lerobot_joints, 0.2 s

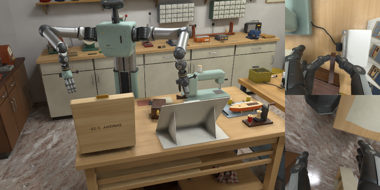R joints 114 59 -128 124 -68 1 106, 423 -303 950, 1 1 -100, 71 71 1, 126, tips 0 -75 145, 23 74 147, 0 74 147, -23 74 147. L joints 113 76 -129 87 -84 -1 -58, 407 603 944, -15 17 -97, 92 37 -8, 8, tips 0 15 144, 23 -78 145, 0 -11 146, -23 -78 145. Torso joints 783. Base. Camera 2019 695 1675, -88 -23 -41, -23 97 -4
{"right_j1.pos": 113.8, "right_j2.pos": 58.9, "right_j3.pos": -127.6, "right_j4.pos": 124.1, "right_j5.pos": -68.4, "right_j6.pos": 0.6, "right_j7.pos": 106.2, "right_grip.pos": 100, "right_thumb_x.pos": 0.0, "right_thumb_y.pos": -75.3, "right_thumb_z.pos": 145.1, "right_index_x.pos": 23.0, "right_index_y.pos": 73.7, "right_index_z.pos": 146.7, "right_middle_x.pos": 0.0, "right_middle_y.pos": 73.7, "right_middle_z.pos": 146.7, "right_ring_x.pos": -23.0, "right_ring_y.pos": 73.7, "right_ring_z.pos": 146.7, "left_j1.pos": 112.9, "left_j2.pos": 75.6, "left_j3.pos": -128.8, "left_j4.pos": 87.3, "left_j5.pos": -84.0, "left_j6.pos": -1.4, "left_j7.pos": -58.4, "left_grip.pos": 6, "left_thumb_x.pos": 0.0, "left_thumb_y.pos": 14.8, "left_thumb_z.pos": 144.1, "left_index_x.pos": 23.0, "left_index_y.pos": -77.5, "left_index_z.pos": 145.0, "left_middle_x.pos": 0.0, "left_middle_y.pos": -10.8, "left_middle_z.pos": 146.0, "left_ring_x.pos": -23.0, "left_ring_y.pos": -78.1, "left_ring_z.pos": 144.8, "t1.pos": 783.1, "forward.pos": 0.0, "left.pos": 0.0, "turn_left.pos": 0.0}

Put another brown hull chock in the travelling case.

{"right_j1.pos": 113.8, "right_j2.pos": 58.7, "right_j3.pos": -127.6, "right_j4.pos": 124.3, "right_j5.pos": -68.5, "right_j6.pos": 0.5, "right_j7.pos": 106.5, "right_grip.pos": 100, "right_thumb_x.pos": 0.0, "right_thumb_y.pos": -75.3, "right_thumb_z.pos": 145.1, "right_index_x.pos": 23.0, "right_index_y.pos": 73.6, "right_index_z.pos": 146.8, "right_middle_x.pos": 0.0, "right_middle_y.pos": 73.6, "right_middle_z.pos": 146.8, "right_ring_x.pos": -23.0, "right_ring_y.pos": 73.6, "right_ring_z.pos": 146.8, "left_j1.pos": 112.9, "left_j2.pos": 75.7, "left_j3.pos": -128.8, "left_j4.pos": 87.1, "left_j5.pos": -83.9, "left_j6.pos": -1.4, "left_j7.pos": -58.6, "left_grip.pos": 0, "left_thumb_x.pos": 0.0, "left_thumb_y.pos": -0.7, "left_thumb_z.pos": 137.4, "left_index_x.pos": 23.0, "left_index_y.pos": -78.1, "left_index_z.pos": 144.9, "left_middle_x.pos": 0.0, "left_middle_y.pos": 12.7, "left_middle_z.pos": 134.3, "left_ring_x.pos": -23.0, "left_ring_y.pos": -77.7, "left_ring_z.pos": 144.9, "t1.pos": 783.1, "forward.pos": 11.5, "left.pos": -24.1, "turn_left.pos": -0.1}
